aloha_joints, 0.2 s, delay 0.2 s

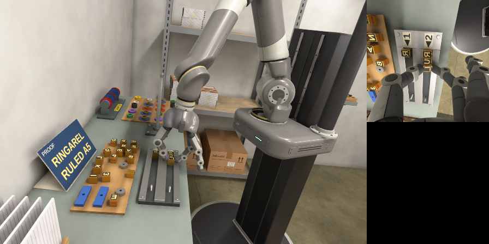R joints 32 17 40 135 -36 34 -139, 453 25 47, 9 -3 -100, -93 35 -10, 18, tips 0 -22 175, 30 98 175, 0 19 177, -30 95 176. Torso joints 683. Base. Camera 726 636 463, -40 -83 -39, -91 38 13
[0.551, 0.297, 0.690, 2.354, -0.626, 0.595, -2.420, 0.12, 0.000, -0.022, 0.175, 0.030, 0.098, 0.175, 0.000, 0.019, 0.177, -0.030, 0.095, 0.176, 0.683, 0.000, 0.000, 0.000]

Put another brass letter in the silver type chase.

[0.586, 0.265, 0.725, 2.344, -0.582, 0.635, -2.480, 0.14, 0.000, -0.024, 0.175, 0.030, 0.097, 0.176, 0.000, 0.021, 0.177, -0.030, 0.095, 0.176, 0.683, 0.000, 0.000, 0.000]
